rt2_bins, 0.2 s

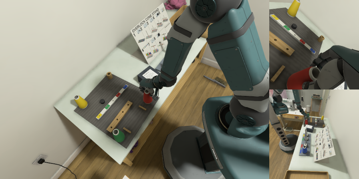R 370 -263 917, 0 0 -100, 74 -67 0, 36, tips 15 20 124, 21 72 125, 4 70 125. Base. Camera 380 178 1636, 7 -55 -83, -99 4 -11

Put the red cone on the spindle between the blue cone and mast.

0 126 125 155 128 128 126 200 128 128 128 128 128 128 128 128 128 128 128 128
